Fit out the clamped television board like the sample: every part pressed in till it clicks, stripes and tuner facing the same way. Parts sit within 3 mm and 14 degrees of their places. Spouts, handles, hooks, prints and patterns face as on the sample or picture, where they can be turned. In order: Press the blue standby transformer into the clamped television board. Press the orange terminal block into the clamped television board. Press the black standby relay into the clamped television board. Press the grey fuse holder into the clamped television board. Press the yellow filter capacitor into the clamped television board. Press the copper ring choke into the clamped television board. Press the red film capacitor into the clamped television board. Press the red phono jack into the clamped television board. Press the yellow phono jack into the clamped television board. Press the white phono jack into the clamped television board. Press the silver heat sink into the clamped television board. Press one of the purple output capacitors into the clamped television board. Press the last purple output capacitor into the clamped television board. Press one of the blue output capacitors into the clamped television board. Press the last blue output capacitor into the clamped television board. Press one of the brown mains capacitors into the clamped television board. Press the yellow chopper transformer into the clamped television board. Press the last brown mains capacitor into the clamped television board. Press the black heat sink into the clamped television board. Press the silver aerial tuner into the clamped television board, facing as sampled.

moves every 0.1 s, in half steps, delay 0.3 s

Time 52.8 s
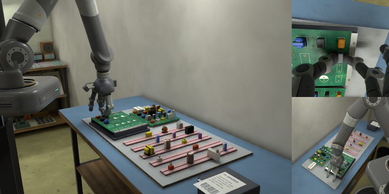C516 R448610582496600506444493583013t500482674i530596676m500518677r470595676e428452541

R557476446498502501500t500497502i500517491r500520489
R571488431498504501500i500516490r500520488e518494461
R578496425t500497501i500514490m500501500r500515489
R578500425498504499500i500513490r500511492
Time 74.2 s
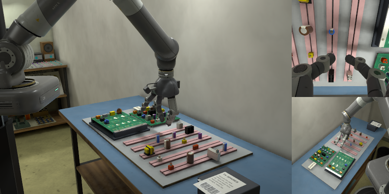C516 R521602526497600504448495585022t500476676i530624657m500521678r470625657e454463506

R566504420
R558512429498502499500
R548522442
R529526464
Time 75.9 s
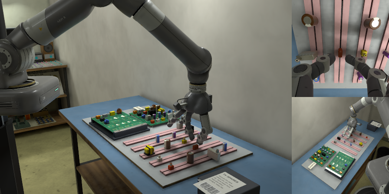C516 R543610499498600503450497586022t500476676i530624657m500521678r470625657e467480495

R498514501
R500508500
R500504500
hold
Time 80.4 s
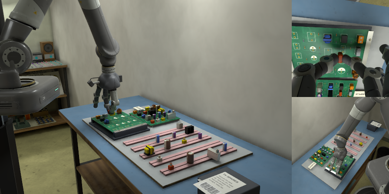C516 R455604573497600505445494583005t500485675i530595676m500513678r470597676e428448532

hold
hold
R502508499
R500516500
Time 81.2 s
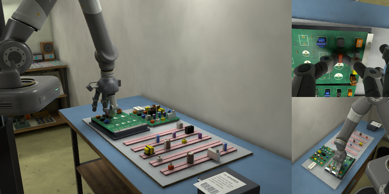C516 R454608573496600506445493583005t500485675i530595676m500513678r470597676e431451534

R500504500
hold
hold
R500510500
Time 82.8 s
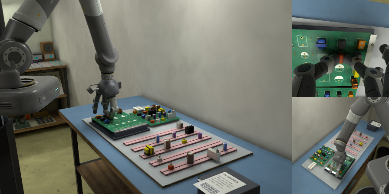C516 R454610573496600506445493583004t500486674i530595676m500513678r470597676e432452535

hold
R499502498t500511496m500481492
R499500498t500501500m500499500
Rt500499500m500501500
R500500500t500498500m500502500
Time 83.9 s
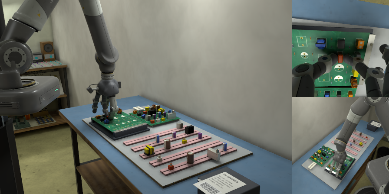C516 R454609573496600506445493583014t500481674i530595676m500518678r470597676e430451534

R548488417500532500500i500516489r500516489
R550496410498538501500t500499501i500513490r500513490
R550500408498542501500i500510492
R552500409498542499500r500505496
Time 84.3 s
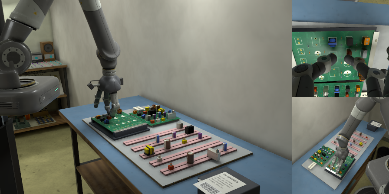C516 R460604563497600507455492589016t500479675i530612667m500519678r470613666e429447525

R552500409498542499500
R552500409498542499500r500501499
R552502409498540501500i500501499
R552500409498540501500e517508478
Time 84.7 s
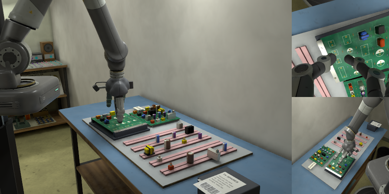C516 R471603543499600507485493599017t500479676i530623658m500519678r470624657e432447516

R552500407496542499500e516508483
R552500409496542499500e521510479
R552500409498542501500e522514477
R552500409498542501500
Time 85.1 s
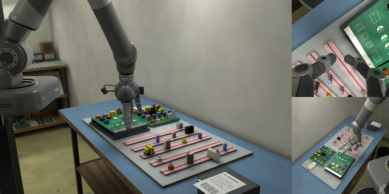C516 R483603523500600506517494598017t500479676i530624657m500519678r470624657e436448510

R552500409498542501500
R552500409498540499500
R552502409498540499500
R552500409498542501500
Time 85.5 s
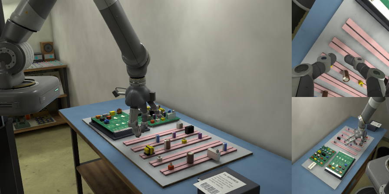C516 R495603502501600504548496588017t500479676i530624657m500519678r470624657e441452504

R552500409498542501500
R551502410498540501500
R545508420498532501500
R538514432498522501500
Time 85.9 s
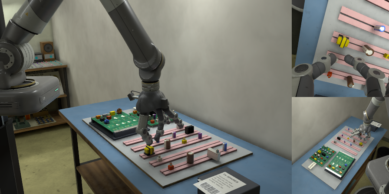C516 R506603482502600502573497568017t500479676i530624657m500519678r470624657e448457499

R525520457500512500500
R512522478499506498500
R504518493
R502510499
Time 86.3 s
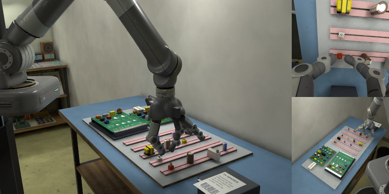C516 R516606466501600501586499550017t500479676i530624657m500519678r470624657e455465493

R500504500
R500502500
hold
hold
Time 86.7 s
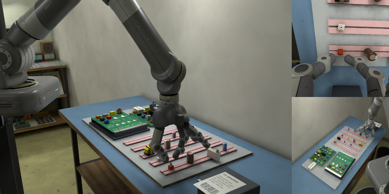C516 R517609464502600501587498549017t500479676i530624657m500519678r470624657e456466492

R500508500500498500500t500497500m500504501
R500516500500496500500
R500524500t500497500m500503500
R500526500
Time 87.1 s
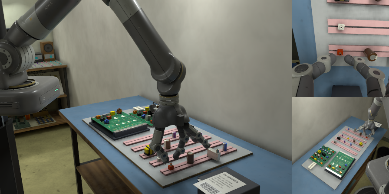C516 R517610464502600501587498550019t500478676i530624657m500520678r470624657e457467492

R500520500
R500514500
R500508500
R500504500
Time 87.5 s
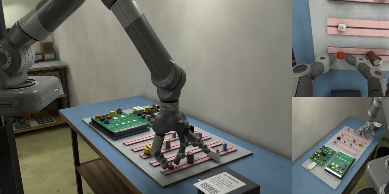C516 R517615464502600501586498551024t500475676i530624657m500523678r470624657e459470491

hold
hold
R500500500
hold
Rt500505500m500496500
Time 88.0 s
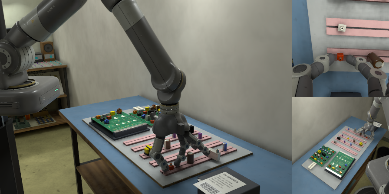C516 R517616464502600501586498551024t500475676i530624657m500523678r470624657e459470491

hold
Rt500505500m500496500
Rt500505500m500495500
Rt500505500
Rt500505500m500495500
Rt500503498i500499501m500495498r500499501
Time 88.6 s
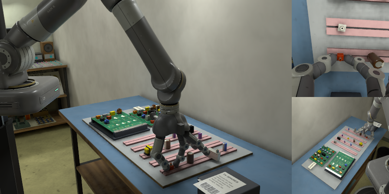C516 R517616464502600501586498551014t500481676i530624657m500518678r470624657e459470491

Rt500506497i500493506m500490496r500493505
Rt500509496m500485494r500493506
R500498500i500492506m500486494r500492506
R500494500t500510496i500492506m500485494r500492506
R500482500i500492506m500486494r500492506
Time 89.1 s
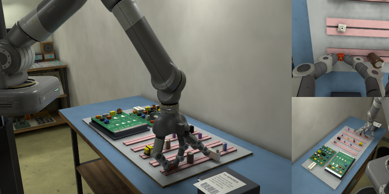C516 R517616464502600501586498551011t500482676i530621660m500516678r470620660e459470491

R499466502i500492505r500492505
R491444511i500492505r500492505e473464523
R484432524i500492505r500492505
R467446549i500492505r500492505
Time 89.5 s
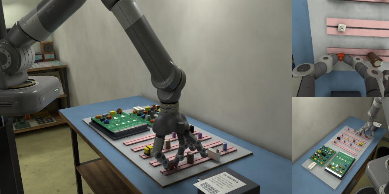C516 R517613464502600501586498551010t500483676i530611667m500516678r470611667e458468492

R450468571501498502500i500492504r500491504
R443486584
R442496586500498500500i500496502r500495502
R440502587500498500500i500497501
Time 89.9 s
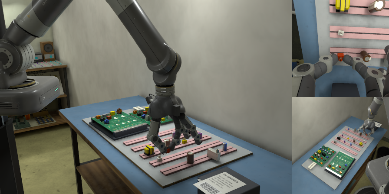C516 R511601472502600501586498551010t500483676i530602673m500516678r470601673e448457499

R441502584501498502500
R441500584501498502500
R442500586
R442500586501498502500
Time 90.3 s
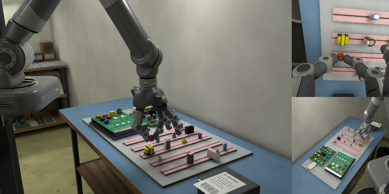C516 R498600491502600501585497552010t500483676i530596676m500516678r470595676e440451508

R442500586
R441500584502498499500
R440500585502498499500
R440500585
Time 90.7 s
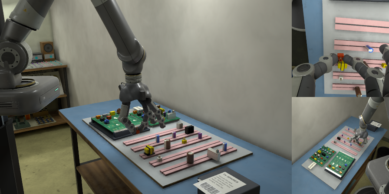C516 R485600510502600501585498553010t500483676i530595676m500516678r470595676e432447516

R443500584501498502500
R449506575
R458514562500498500500
R472520540
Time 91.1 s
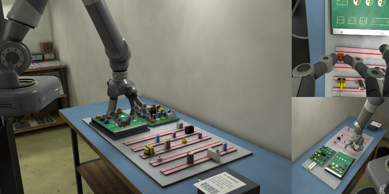C516 R472601529502600501584497554010t500483676i530595676m500516678r470595676e424444524

R485522519
R493516506e512508511
R501510502e508506506
Re506504500
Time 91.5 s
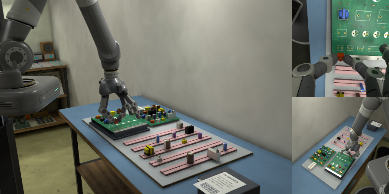C516 R464604540502600501583498555010t500483676i530595676m500516678r470595676e423445530

R500502500
hold
hold
R500508500
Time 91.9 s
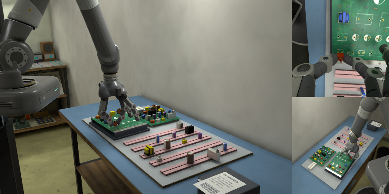C516 R464606541502600501583498555010t500483676i530595676m500516678r470595676e425446531

R498516499
R500516500
R500510500
R500506500
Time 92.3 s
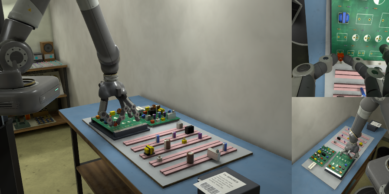C516 R464607541502600501583498555010t500483676i530595676m500516678r470595676e426447531

R500506500
R500504500
hold
hold
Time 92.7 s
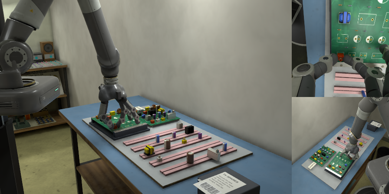C516 R464609541502600501583498555010t500483676i530595676m500516678r470595676e428448532

Rt500515494i500503499m500477490r500503499
R500502500t500523489m500466482
R499508498t500524489i500501500m500465481r500501500
R498516499i500498501r500498501
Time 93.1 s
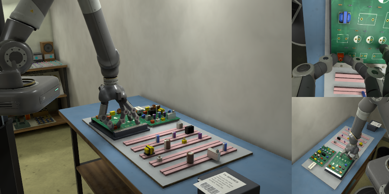C516 R464610541502600501583498555010t500483676i530596676m500516678r470595676e428448532

R498522499
R498530499
R499532498
R499534498
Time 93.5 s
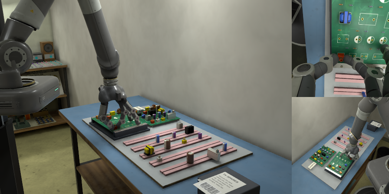C516 R464610541502600501583498555008t500485674i530596676m500516677r470596676e429449532

hold
R499532498
R500518500
R500504500
R499502498
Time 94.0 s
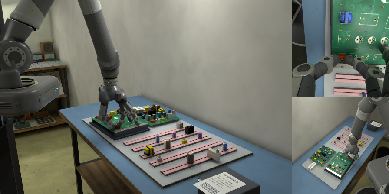C516 R464611541502600501583498555008t500486673i530596676m500518677r470595676e430449532

hold
hold
R499502498t500516492i500499500m500472487r500499500
R499500498t500506498m500490497
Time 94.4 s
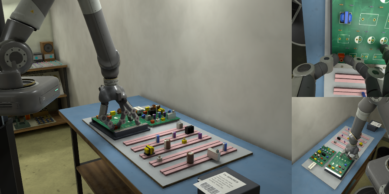C516 R464610541502600501583498555008t500485674i530596676m500517677r470595676e429449532

Rt500499500i500501500m500501500r500501500
R500498500t500498500i500501500m500502500r500501500
Rt500497500m500503500
R502498501t500497500m500503500
R504486499
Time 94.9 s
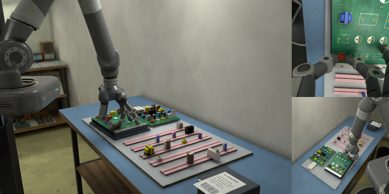C516 R464610541502600501583498555013t500483675i530596676m500519678r470596676e428448532

R510474497m500500499
R535472485t500496500i500513493m500500499r500513493
R565478474500502500500t500496500i500517490m500501500r500517490
R586486466t500496501i500522486r500520487
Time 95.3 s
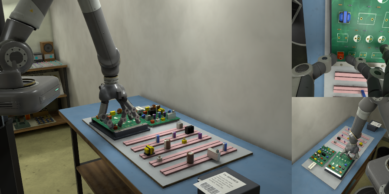C516 R465607541502600501583497555018t500480675i530596676m500522677r470596676e426447531

R592494464500502500500i500516489m500501501r500516489e540522494
R594500464500502500500i500511491r500512491
R596502463500504500500t500499500r500507494
R595500461t500499500i500504497
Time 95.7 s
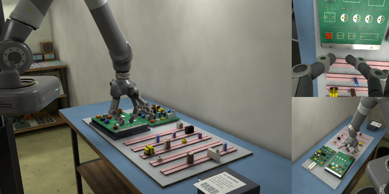C516 R482604534502600501584498554023t500477676i530619662m500522677r470617663e431449527

R593500462500502500500r500503497
R594500464499502498500r500505496
R594500464499504498500
R594500464r500503497
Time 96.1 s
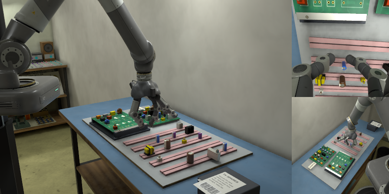C516 R503604526501600501585498552024t500476676i530623659m500523678r470621660e443456525

R592502465
R581508470499502498500
R567514474
R543518483
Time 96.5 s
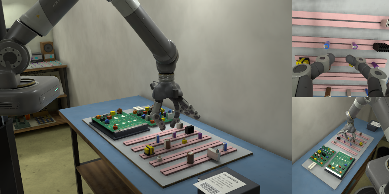C516 R523604518501600501586499551024t500475676i530625657m500523678r470625657e453464521

R521520492
R506516498
R500512500
hold
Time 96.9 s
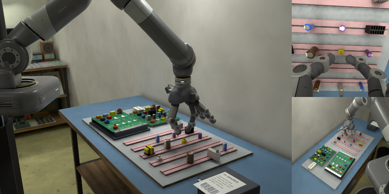C516 R534608514501600501587499550024t500475676i530625657m500523678r470625657e460472519

hold
hold
hold
R500510500
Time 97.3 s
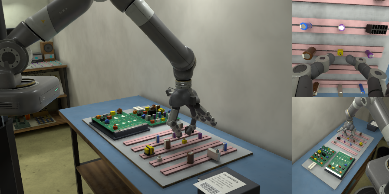C516 R534609514502600501586498550024t500475676i530625657m500523678r470625657e461473519

R501518498500498500500
R501524498
R500524500
R498520501
R500514500e506510507
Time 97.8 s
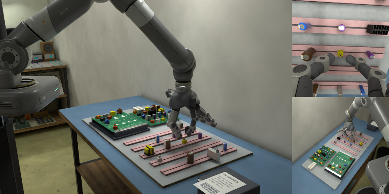C516 R534612513502600501586498551024t500475676i530625657m500523678r470625657e462475519

R500508500
R501504502
R500502500
hold
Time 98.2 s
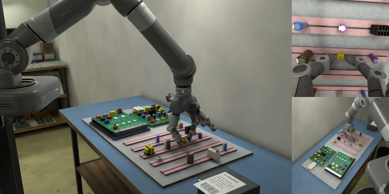C516 R534616514502600501586498551024t500475676i530625657m500523678r470625657e463477520

hold
Rt500505500m500495500
hold
Rt500505500m500495500
Rt500505500m500495500
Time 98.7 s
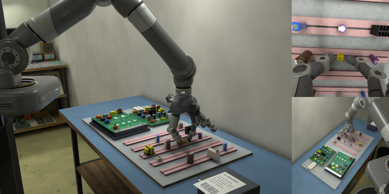C516 R534616514502600501586498551024t500475676i530625657m500522678r470625657e464477520

Rt500505500m500495500
Rt500501500m500499500
Rt500504498i500497502m500494497r500497502
Rt500507497i500493506m500488495r500493506
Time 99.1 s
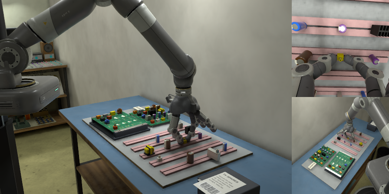C516 R534616514502600501586498551012t500481676i530625657m500517679r470625657e464477520

Rt500509496i500493506m500485494r500493506
Ri500492506m500486494r500492506
R500498500t500510496i500492506r500492506
R500496500i500492505r500492506
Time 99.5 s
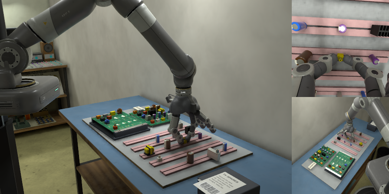C516 R534616514502600501586498551010t500482676i530619661m500515678r470619661e464477520

R500488500i500492505r500492505
R500476500i500492505r500492505
R493458504i500492505r500492505
R481440512i500492505r500492505
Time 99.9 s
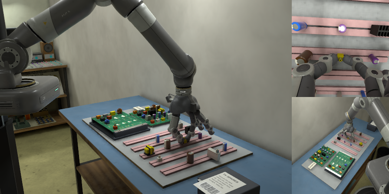C516 R534615514502600501586498551010t500482676i530609668m500515678r470610668e463476520

R457438525500498500500i500491504r500492504
R437454540i500492504r500495502
R422474548501498502500r500496501
R415490552501498502500r500497501
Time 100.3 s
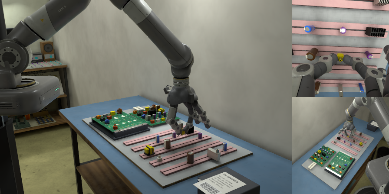C516 R529604517502600501586497551010t500482676i530600674m500515678r470600674e456467521

R413500553
R413502553498496501500
R415500552
R415500552501498502500
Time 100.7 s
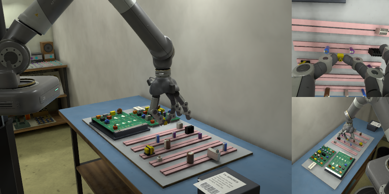C516 R511600528502600501585497552010t500482676i530595676m500515678r470595676e444457525

R415500552501498502500e452476522
R415500552e451478525
R421504549500498500500e458482521
R431512541e470490519
